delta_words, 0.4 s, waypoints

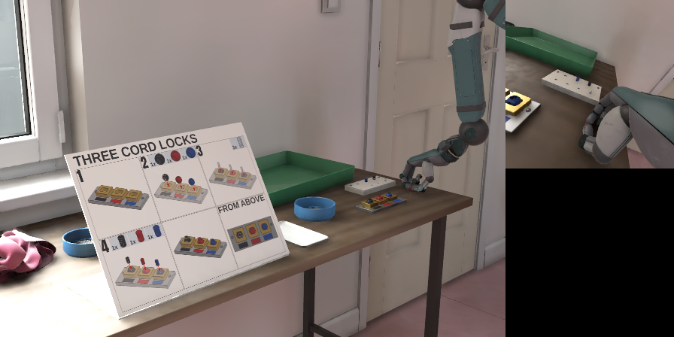R 433 565 1808, -34 92 -18, -57 -4 82, 0, tips 17 35 106, 19 53 108, 6 44 71. Base. Camera 563, 0 27 96, 100 0 0

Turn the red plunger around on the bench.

R right 2 away 2 tipaway 9 ccw 15 tipright 10 open 1t500502499i500498499m500500500 B500500499
